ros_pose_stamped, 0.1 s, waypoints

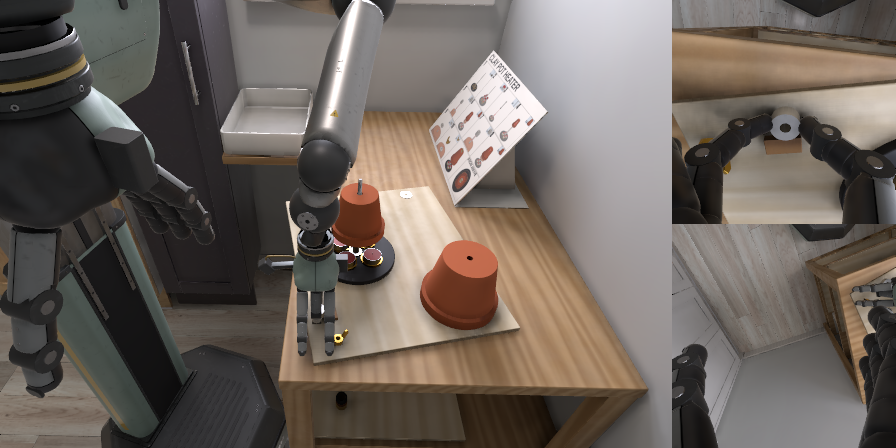R 375 -280 409, 0 0 -100, 0 100 0, 126, tips 0 -75 145, 23 74 147, 0 74 147, -23 74 147. L 415 25 29, 1 -2 -100, -31 95 -2, 20, tips 0 21 145, 23 -93 137, 0 -16 146, -23 -93 137. Base. Camera 587 -430 642, -22 73 -64, 95 30 1
right_pose: {position: {x: 0.3753, y: -0.2803, z: 0.4094}, orientation: {x: 0.000, y: -1.000, z: -0.001, w: 0.002}}
right_gripper: {position: 0.1261}
right_thumb: {thumb_x: 0.0000, thumb_y: -0.0753, thumb_z: 0.1451}
right_index: {index_x: 0.0230, index_y: 0.0737, index_z: 0.1467}
right_middle: {middle_x: 0.0000, middle_y: 0.0737, middle_z: 0.1467}
right_ring: {ring_x: -0.0230, ring_y: 0.0737, ring_z: 0.1467}
left_pose: {position: {x: 0.4146, y: 0.0249, z: 0.0291}, orientation: {x: -0.156, y: 0.988, z: -0.012, w: 0.002}}
left_gripper: {position: 0.0198}
left_thumb: {thumb_x: 0.0000, thumb_y: 0.0211, thumb_z: 0.1445}
left_index: {index_x: 0.0230, index_y: -0.0932, index_z: 0.1368}
left_middle: {middle_x: 0.0000, middle_y: -0.0165, middle_z: 0.1461}
left_ring: {ring_x: -0.0230, ring_y: -0.0931, ring_z: 0.1369}
base: {forward: 0.0000, left: 0.0000, turn_left: 0.000}

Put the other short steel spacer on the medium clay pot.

right_pose: {position: {x: 0.3756, y: -0.2807, z: 0.4093}, orientation: {x: 0.000, y: -1.000, z: 0.000, w: 0.001}}
right_index: {index_x: 0.0230, index_y: 0.0736, index_z: 0.1468}
right_middle: {middle_x: 0.0000, middle_y: 0.0736, middle_z: 0.1468}
left_pose: {position: {x: 0.4149, y: 0.0257, z: 0.0424}, orientation: {x: -0.160, y: 0.987, z: -0.009, w: 0.004}}
left_gripper: {position: 0.0056}
left_thumb: {thumb_x: 0.0000, thumb_y: 0.0153, thumb_z: 0.1429}
left_index: {index_x: 0.0230, index_y: -0.0834, index_z: 0.1425}
left_middle: {middle_x: 0.0000, middle_y: -0.0076, middle_z: 0.1430}
left_ring: {ring_x: -0.0230, ring_y: -0.0824, ring_z: 0.1427}
base: {forward: 0.0000, left: 0.0002, turn_left: 0.000}
